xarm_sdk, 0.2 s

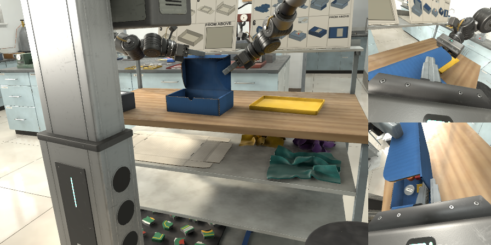R 597 -70 152, -5 82 -58, 100 6 0, 6. L 551 19 228, 69 -69 -23, -71 -71 3, 0. Base. Camera -595 -582 331, 81 50 -29, 51 -86 -5
right.set_servo_cartesian([597.1, -70.5, 151.6, 179.6, -54.9, 93.8])
right.set_gripper_position(47)
left.set_servo_cartesian([551.2, 19.4, 227.9, 173.6, -76.6, -38.7])
left.set_gripper_position(0)
base.move(0.0, 0.0, 0.0)

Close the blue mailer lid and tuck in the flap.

right.set_servo_cartesian([597.6, -68.8, 152.3, 179.9, -55.1, 93.2])
right.set_gripper_position(1)
left.set_servo_cartesian([551.5, 20.2, 218.1, 174.4, -79.2, -39.1])
left.set_gripper_position(3)
base.move(-0.1, 0.0, 0.0)
